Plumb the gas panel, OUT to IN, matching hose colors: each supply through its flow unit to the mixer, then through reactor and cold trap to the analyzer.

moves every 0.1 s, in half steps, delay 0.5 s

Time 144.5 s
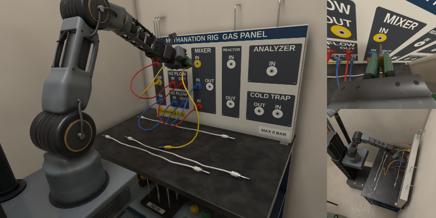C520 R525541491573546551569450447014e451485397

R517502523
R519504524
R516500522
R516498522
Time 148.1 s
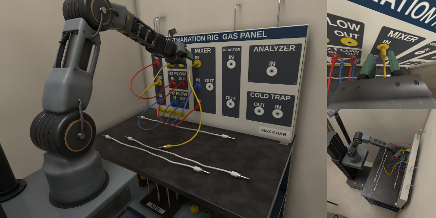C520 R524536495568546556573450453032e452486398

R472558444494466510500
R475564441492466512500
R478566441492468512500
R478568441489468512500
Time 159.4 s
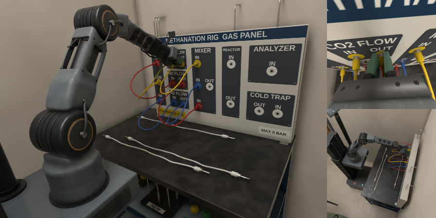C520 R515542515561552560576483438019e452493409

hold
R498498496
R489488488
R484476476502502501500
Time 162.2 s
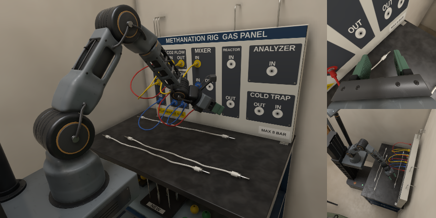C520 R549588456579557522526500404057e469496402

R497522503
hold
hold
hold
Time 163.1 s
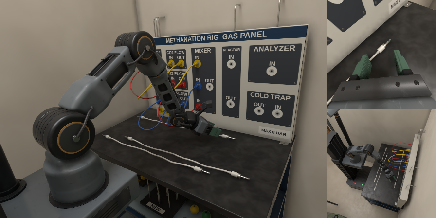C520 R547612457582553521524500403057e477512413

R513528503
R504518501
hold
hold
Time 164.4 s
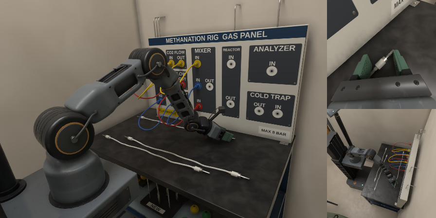C520 R561620460582553521525499403050e485525415

hold
hold
hold
R503480500
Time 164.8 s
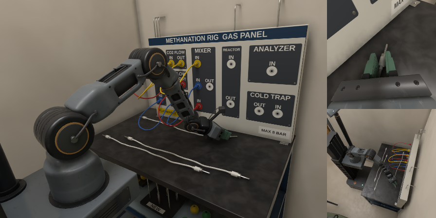C520 R561620460582553521525500403016e485525415

R508458497500500500500
R519434485500502497500
R530422475498502493500
R542410470499502492500
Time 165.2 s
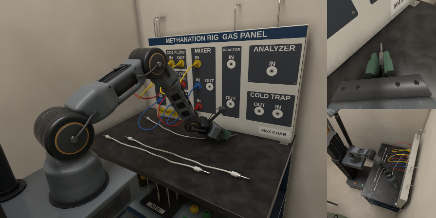C520 R561620460582553521525500403014e485525415

R546406466501502490500
R547404464499502489500
R546406463498502487500
R544404462499504486500
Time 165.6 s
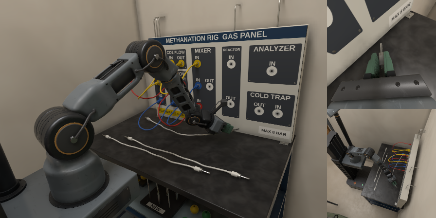C520 R564610458583552521525499403014e484519412

R541402462499504486500
R539402462499504486500
R537402458498506485500
R533402457498506485500
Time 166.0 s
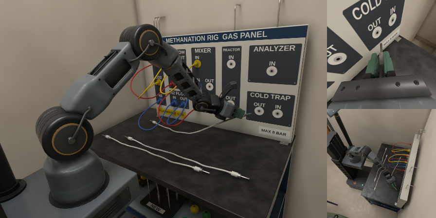C520 R574589450587545519523497403014e483508404

R527402454499506486500
R519402451499508486500
R514402448498510487500
R508404446501510490500
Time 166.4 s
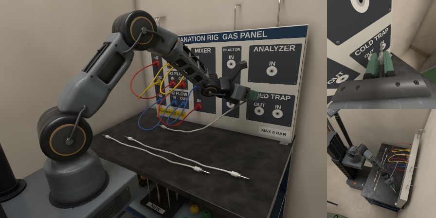C520 R583568441592536516520493402014e480501396

R502406443507510492500
R494412437514510499500
R490420438522506506500
R487438454527500508500
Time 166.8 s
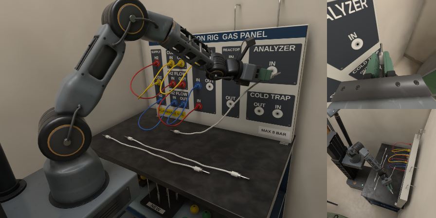C520 R588546431596526511513490401014e476494389

R485458474532494512500
R482478500529486515500
R477492520524478515500
R473506540515472516500
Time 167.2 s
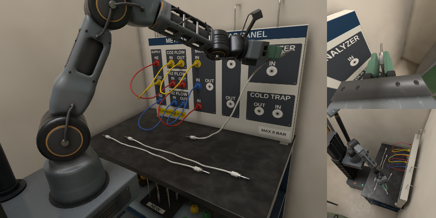C520 R588526418597522505506497400014e468487381

R468516555508468515500
R465526565502466513500
R462532571496464510500
R461536572493462508500
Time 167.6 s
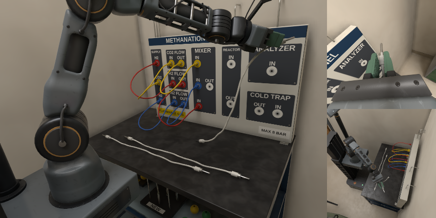C520 R584518414594529518512520403014e461482375

R458538572492462506500
R458538569490464505500
R455538570489464504500
R457540571489464504500
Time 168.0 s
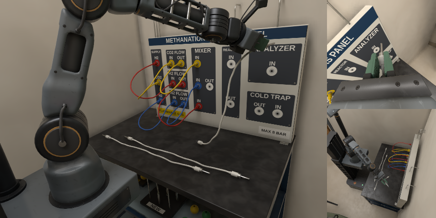C520 R577522426583537541533527410014e459481375

R458540569489464504500
R465536565490468502500
R473530559492474501500
R488522548494482500500
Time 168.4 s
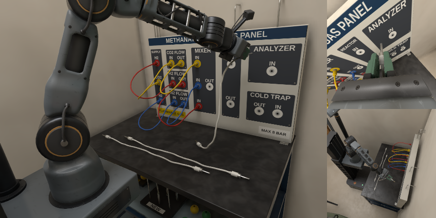C520 R568530442567544560556523420014e461482377

R500514537497488500500
R504506520
hold
hold
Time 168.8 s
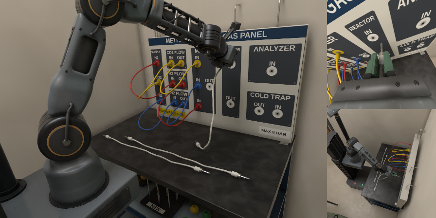C520 R559538457549550571574519435014e464485381

hold
hold
hold
R508500512
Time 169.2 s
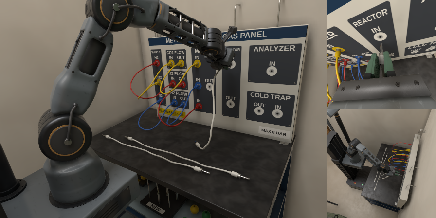C520 R559541464544552573579518441014e468488385

R517500523
R519502524
R516500522
R517500523
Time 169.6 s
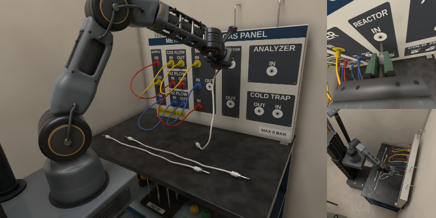C520 R559541464544552573578518441014e468488385

R522500527
R523500528
R522498530501500498500
R519498527
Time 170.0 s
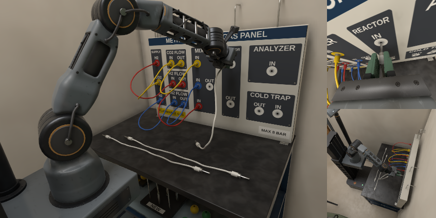C520 R562541468544552573579518441014e471490388

R514498523
hold
hold
hold
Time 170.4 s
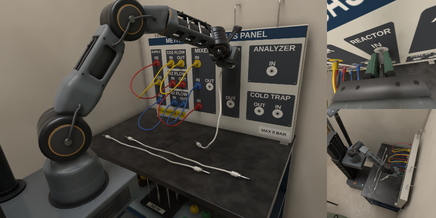C520 R566541473543553573578518441015e475494391

hold
R503498508
R497498500
R496498499
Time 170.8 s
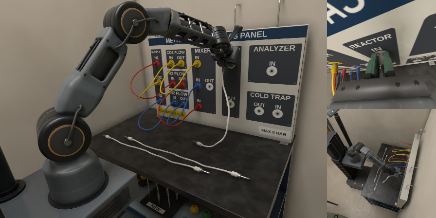C520 R567541474543553573578517440014e477496393

hold
hold
R498498499500500500500
hold
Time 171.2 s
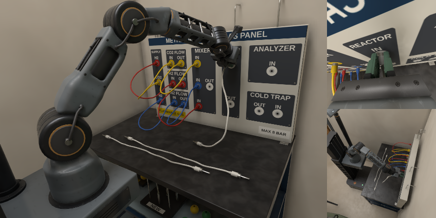C520 R567541474544553573578517440014e476496392

hold
hold
R500500500
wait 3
R498500499500500500523
hold
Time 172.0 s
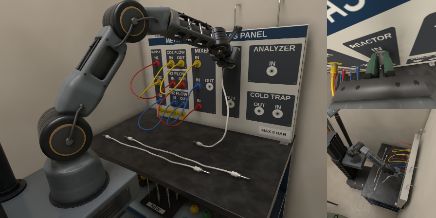C520 R567542474544552573578517440014e476495392

hold
hold
hold
hold
R498496496
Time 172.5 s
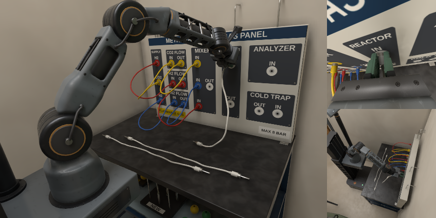C520 R567542474544552573578517440015e476495392

R490484484500498500500
R477474469
R456474456502496501500
R440488450500492500500
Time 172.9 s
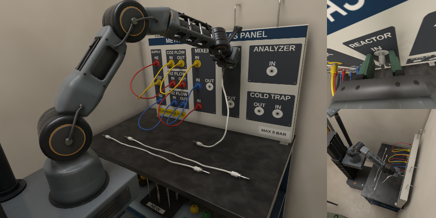C520 R567542474544552573578517440037e476495392

R431522451496488499500
R430554455490484496500
R438578459482480493500
R448590460478478492500
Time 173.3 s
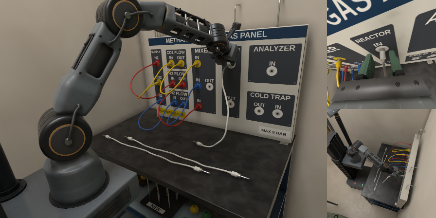C520 R563538469544552574579517441037e473492389

R456596462478476489500
R461598463479474487500
R464600466481474489500
R469600468482476493500
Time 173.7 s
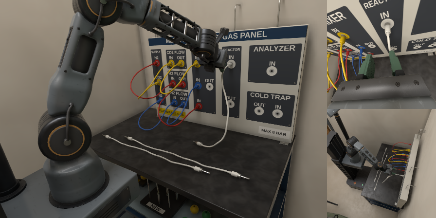C520 R548544459537555575585513449037e463484382

R471600469489476498500
R471600469494474500500
R474600469497474503500
R475598470503474505500
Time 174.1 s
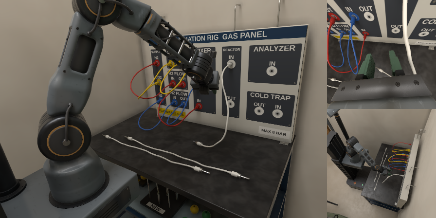C520 R538565450529563572593498465037e463484381

R480590474508478507500
R486580477510480506500
R490560481510484504500
R493540486510490501500
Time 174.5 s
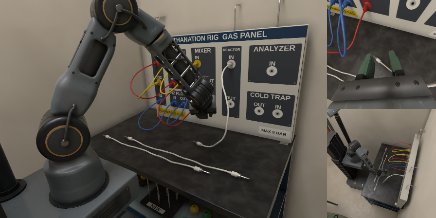C520 R532587443516568572598494483037e471489383

R497520495
hold
hold
R500500506499500502500
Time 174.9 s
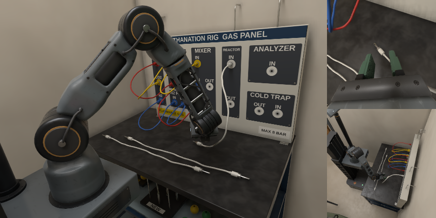C520 R528606438500563577600500500037e486500384

R498508533496500502500
R494518559490498502500
R494530559492498501500
R497538543494500500500
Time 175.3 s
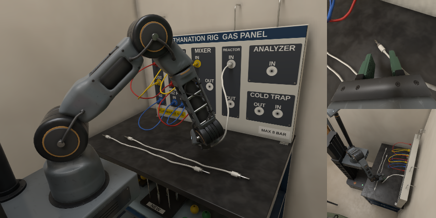C520 R527610437498561580600499503037e490505383

R500538524
R501530511
R500516503
hold
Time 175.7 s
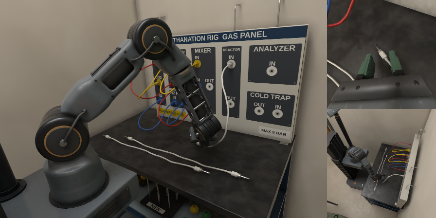C520 R526613445497564577600501504037e490506388

hold
R498500499500500500463
hold
R500500500
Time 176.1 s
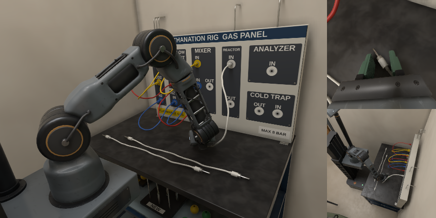C520 R526620450497566575600501504037e492512394

hold
hold
hold
hold
hold
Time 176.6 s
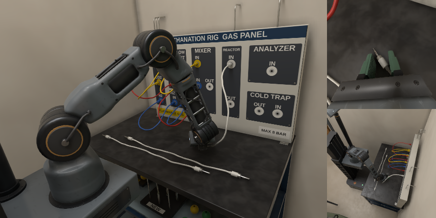C520 R526620450497565576600501504029e492513394

R500480500
R500454503501502498500
R499428507503504497500
R497412513507506495500
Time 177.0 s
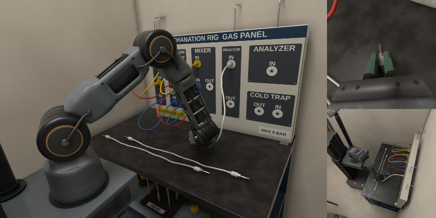C520 R526620450497565576600501504015e492513394

R498400517511506494500
R499392520514508493500
R499390523514508493500
R500390524517508493500
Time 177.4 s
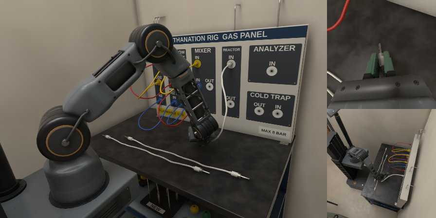C520 R526614450498565576600500502015e490509393

R506390527518510495500
R511396533517514496500
R521426545513522506500
R532458555511528515500
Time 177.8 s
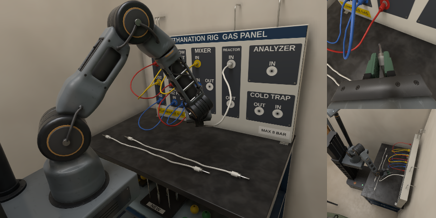C520 R526591454506559581600495496015e479496389

R529480558510530519500
R518490553507530522500
R508498536506528524500
R507508519503528524500
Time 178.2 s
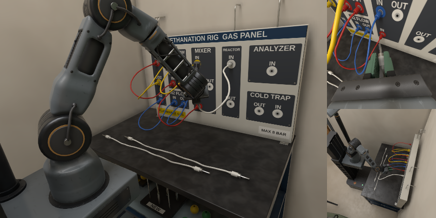C520 R528568461516548586599493486015e467487385

R508514509503528524500
R508516509503528524500
R514516512502526523500
R515512516501522520500
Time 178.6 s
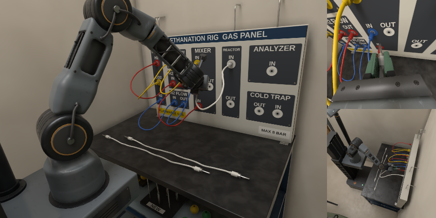C520 R533564473528546584593510464015e466488389

R518510521499514513500
R520506523500508506500
R512502513500504503500
hold
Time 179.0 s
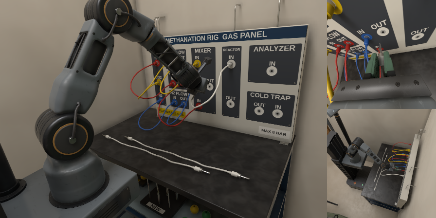C520 R535567475536550578580527446015e466489392

R500498500
hold
hold
hold
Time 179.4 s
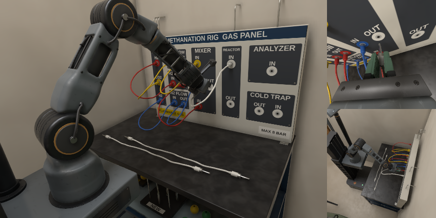C520 R539569480539553575571534438015e468492396

R508500509
R516502522
R517504523
R516500522
R517498523
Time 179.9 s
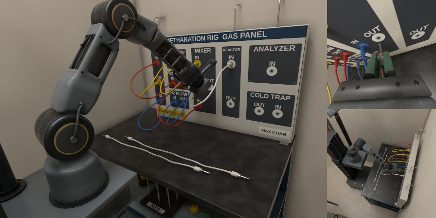C520 R539569480539554575571534438015e468492396

R520498526
R522500527
R526500531
R525498530
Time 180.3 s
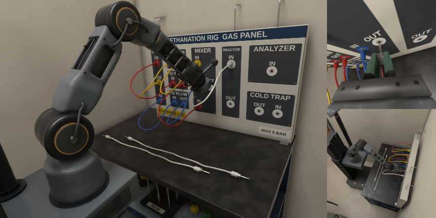C520 R541569484539554575571534438015e470495398

R523498528
R518498521
hold
hold
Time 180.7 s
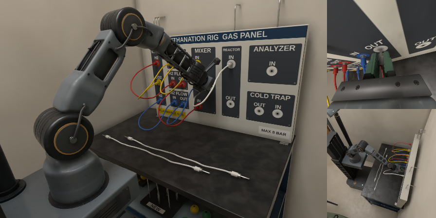C520 R545569488539554574571534438015e473498401

hold
R506498505
R501498498
R500498497
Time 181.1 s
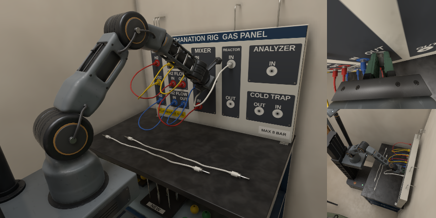C520 R547569490538555574571534439015e474500403

hold
hold
hold
hold
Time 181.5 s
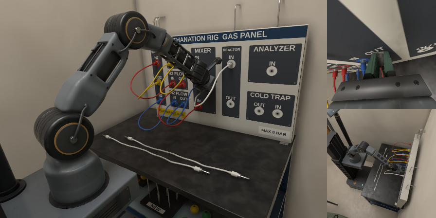C520 R547569490538554575572534439015e474500403

R498498499502502501510
R500498497500502500505
R500498497500502500500
hold
R495500493
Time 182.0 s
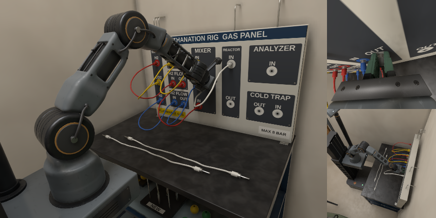C520 R547569490539554575572534439015e474500402

R485500481
R482500479
hold
hold
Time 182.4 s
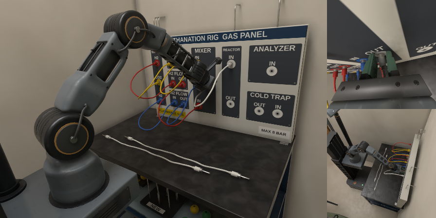C520 R547569490539553575571534438021e474499402

hold
hold
R500500500500500500480
hold
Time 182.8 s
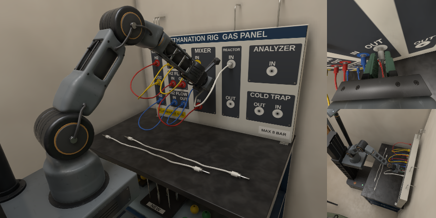C520 R544569487539553575571534438020e472497400

hold
hold
hold
hold
hold
